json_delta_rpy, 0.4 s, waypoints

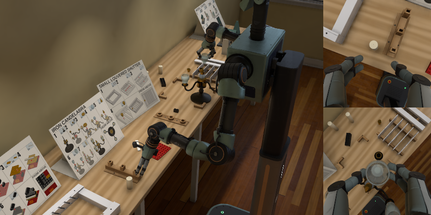R 516 -586 281, 27 -25 -93, -70 -72 -1, 45, tips 0 -32 145, 12 31 147, -12 30 147. L 421 398 129, 31 14 -94, 32 -95 -4, 63, tips 0 41 145, 12 -39 147, -12 -39 146. Base. Camera -363 1670 1424, 39 -74 -54, -88 -47 0

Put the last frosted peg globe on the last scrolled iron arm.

{"right": {"position": {"x": 36.2, "y": -42.7, "z": -51.6}, "rotation": {"roll": -0.4, "pitch": 1.3, "yaw": -4.9}, "grip": 0.24, "thumb": {"thumb_x": 0.0, "thumb_y": 12.0, "thumb_z": -2.4}, "index": {"index_x": 0.0, "index_y": -10.1, "index_z": -1.7}, "middle": {"middle_x": 0.0, "middle_y": -9.9, "middle_z": -2.0}}, "left": {"position": {"x": 0.0, "y": 0.2, "z": -0.3}, "rotation": {"roll": -0.1, "pitch": 0.0, "yaw": 0.0}, "thumb": {"thumb_x": 0.0, "thumb_y": 0.3, "thumb_z": 0.0}, "index": {"index_x": 0.0, "index_y": 0.5, "index_z": 0.0}, "middle": {"middle_x": 0.0, "middle_y": -0.3, "middle_z": 0.0}}, "base": {"forward": 0.0, "left": 0.1, "turn_left": 0.0}}
